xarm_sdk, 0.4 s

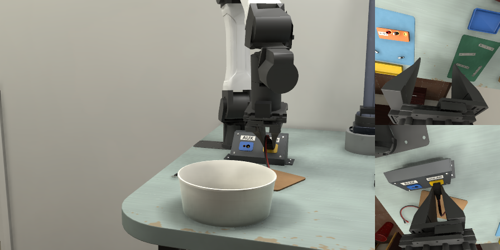R 184 -201 847, -14 2 -99, -1 100 2, 16. L 398 294 909, -7 -1 -100, 0 100 -1, 75. Camera 1138 -67 1081, -93 -31 -20, -31 95 0
right.set_servo_cartesian([183.7, -201.5, 846.9, 179.0, -8.0, -179.4])
right.set_gripper_position(183)
left.set_servo_cartesian([397.7, 293.7, 908.6, -179.3, -3.8, 179.9])
left.set_gripper_position(850)

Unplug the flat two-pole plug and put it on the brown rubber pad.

right.set_servo_cartesian([189.8, -201.3, 853.8, 179.2, -6.9, -179.4])
right.set_gripper_position(126)
